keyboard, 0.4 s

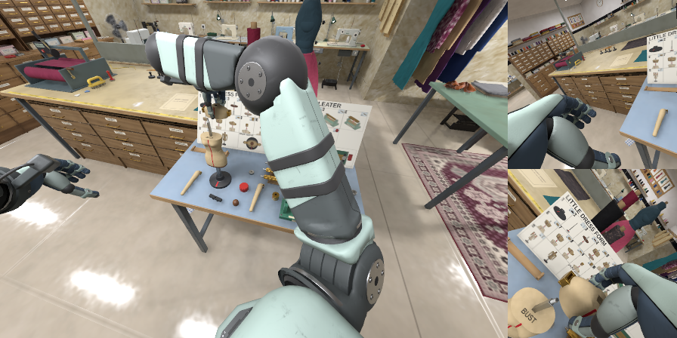R -126 272 531, 1 100 1, 27 -1 96, 42, tips 12 12 105, 20 66 106, 5 66 105, -9 36 46. L -353 278 229, 23 89 39, 69 13 -71, 58, tips 13 -4 104, 18 -75 105, 3 -75 106, -11 -75 102. Base. Head -44 46. Camera 617, 0 72 70, 100 0 0

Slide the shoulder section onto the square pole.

R> a28 f5 s6 x15 L> a1 s1 x1
